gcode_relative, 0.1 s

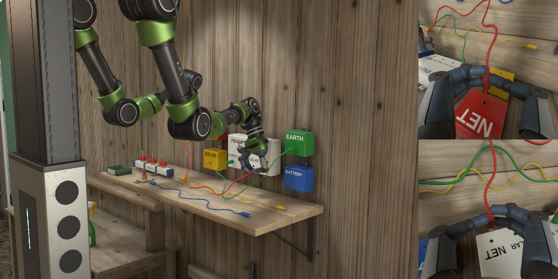R 596 -84 91, 9 26 -96, -4 97 26, 3, tips 0 -8 123, 12 11 130, -12 14 130. L 593 219 187, 6 -41 -91, 1 91 -41, 3, tips 0 8 125, 12 -10 130, -12 -13 131. Base. Camera -603 -1251 499, 64 75 -17, 76 -65 -1

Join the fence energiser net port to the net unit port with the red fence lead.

T1 G91 G1 X7.0 Y0.3 Z0.3 A0.0 B0.0 C0.0 S0.0
T2 G91 G1 X7.2 Y0.4 Z0.1 A0.0 B0.0 C0.0 S0.0
